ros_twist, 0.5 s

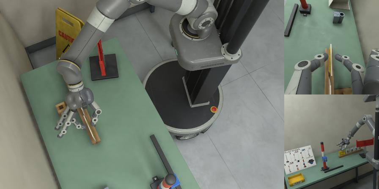R 616 333 132, -6 62 -78, 98 20 9, 19, tips 0 -22 176, 30 121 160, 0 20 178, -30 125 157. Base. Camera 483 737 1310, -10 -39 -92, -98 20 2

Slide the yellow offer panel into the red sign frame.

twist: {linear: {x: 0.000, y: 0.000, z: -0.008}, angular: {x: 0.00, y: 0.00, z: 0.00}}
gripper: {position: 0.020}
thumb: {thumb_x: 0.000, thumb_y: 0.000, thumb_z: 0.000}
index: {index_x: 0.000, index_y: 0.002, index_z: -0.001}
middle: {middle_x: 0.000, middle_y: 0.000, middle_z: 0.000}
ring: {ring_x: 0.000, ring_y: 0.000, ring_z: 0.000}
cmd_vel: {linear: {x: 0.000, y: 0.000}, angular: {z: 0.000}}
